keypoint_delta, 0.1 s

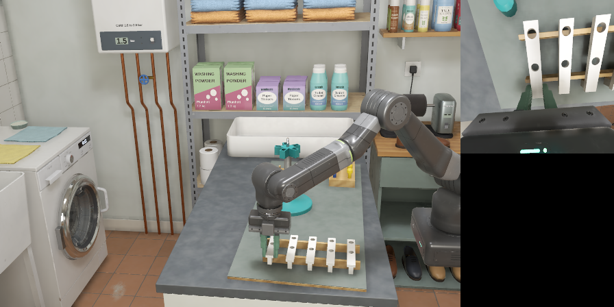R 81 768 1228, 0 100 0, 98 0 -21, 21. Base. Camera 819, -1 36 93, 100 4 0

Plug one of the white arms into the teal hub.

R504459505518501498477501506 B500500500
